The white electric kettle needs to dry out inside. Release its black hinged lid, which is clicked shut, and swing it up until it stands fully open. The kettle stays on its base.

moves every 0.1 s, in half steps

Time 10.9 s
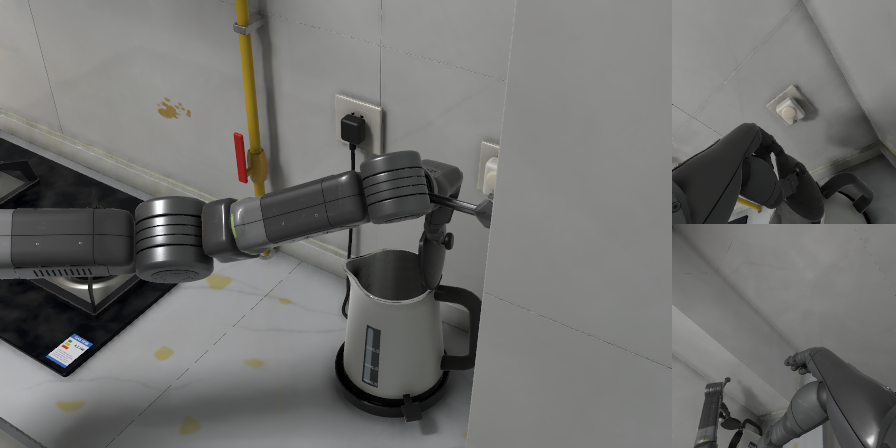C539 R411647357566512575575495434096t515488623i521606624m504606625r487607622l472604602e338703291 L530680475508597524460525412013t518471623i515431625m507456568r490459561l478460555e445671458

L454438465t498521501i500482500m499500505r500502503l500500502
L445450457t498517500i500486500m500501505r500501503
L446466456t499511500l500500502e499530475
L451478460500500500500i500496500e501552429
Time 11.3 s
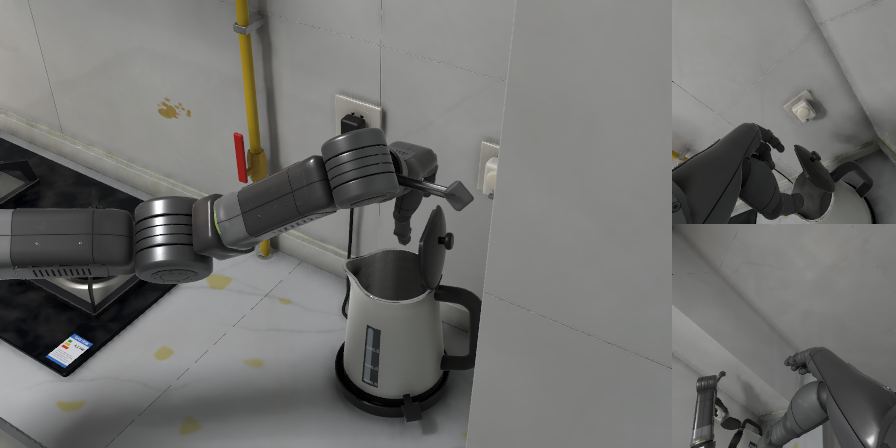C539 R410647357566512575575495434096t515488623i521606624m504606625r487607622l472604602e338703291 L521670467508597525459526412044t515494624i515412625m506456574r490461564l478460557e445673457

L453488463r500499501l500500502e498556409
L454492467r500499502l501501502e494544414
L457494473e492532430
L472496485501498502500e492518458
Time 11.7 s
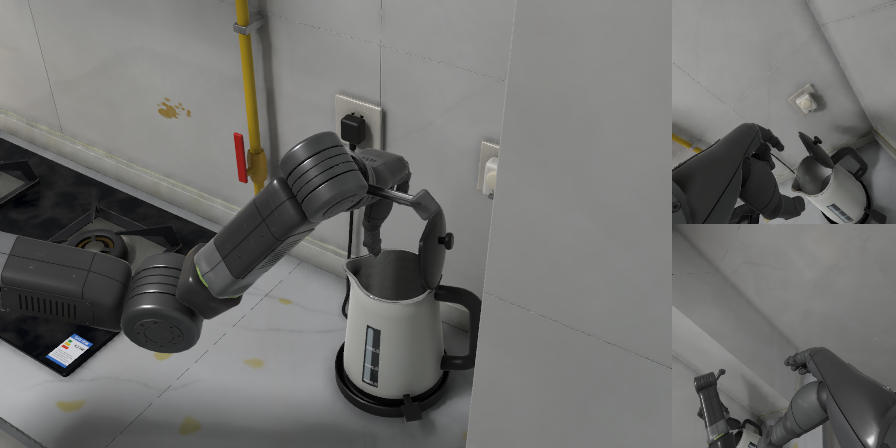C539 R411647357566512575575495434096t515488623i521606624m504606625r487607622l472604602e338703291 L512668460508597524459525412047t515496624i515411625m507456574r490460566l479461560e444683440

hold
L497498499
hold
hold
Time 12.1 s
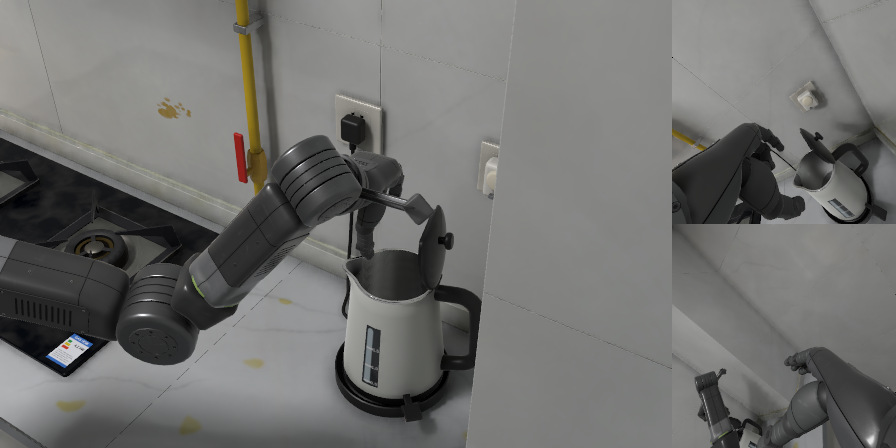C539 R410647357566512575575495434096t515488623i521606624m504606625r487607622l472604602e338703291 L510668460507597524460525412047t515496624i515411625m507456574r490460566l479461560e444684438

hold
hold
hold
hold
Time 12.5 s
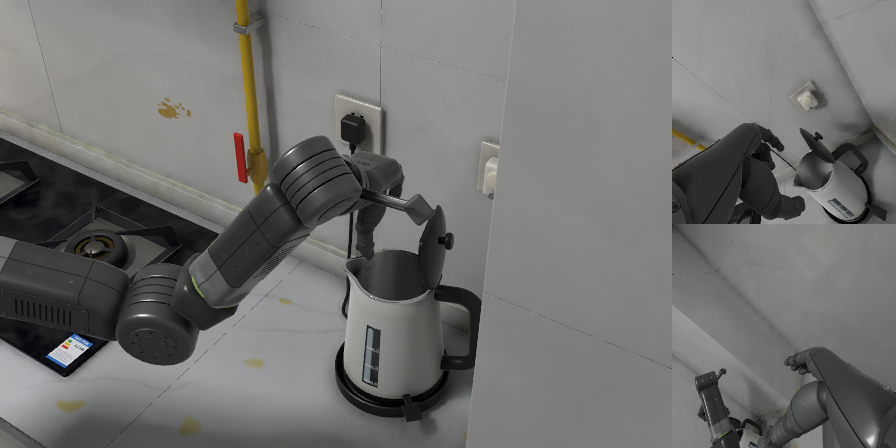C539 R410647357566512575575495434096t515488623i521606624m504606625r487607622l472604602e338703291 L510668459507597525460525412047t515496624i515411625m507456574r490460566l479461560e444684438

hold
hold
hold
hold
